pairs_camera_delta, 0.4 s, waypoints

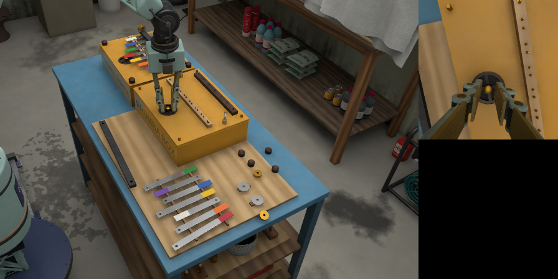R -151 -128 1495, -3 73 68, 98 -11 17, 27. Base. Camera 1072, 3 -73 -68

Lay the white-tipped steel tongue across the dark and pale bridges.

position x=+0 y=-8 z=-7 rotation rx=+0.2 ry=-0.1 rz=+0.1 grip=-1 | base forward=+0 left=+0 turn_left=+0.0
